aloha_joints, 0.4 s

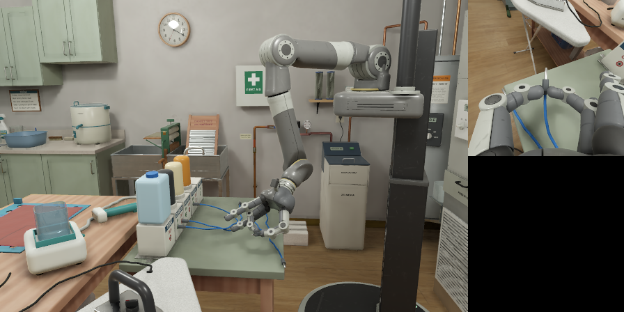R joints -46 80 6 115 3 -77 91, 327 478 809, 25 77 -59, 97 -22 12, 5, tips 0 -16 158, 30 107 171, 0 12 161, -30 103 173. Torso joints 943. Camera -16 1428 1276, 40 -89 -21, -92 -40 -2
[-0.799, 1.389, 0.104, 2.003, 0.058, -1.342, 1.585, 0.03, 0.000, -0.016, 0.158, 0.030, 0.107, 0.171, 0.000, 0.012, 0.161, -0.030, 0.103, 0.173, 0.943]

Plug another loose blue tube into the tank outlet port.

[-0.795, 1.420, 0.231, 2.012, 0.451, -1.469, 1.555, 0.00, 0.000, -0.005, 0.152, 0.030, 0.100, 0.175, 0.000, -0.005, 0.150, -0.030, 0.108, 0.170, 0.942]
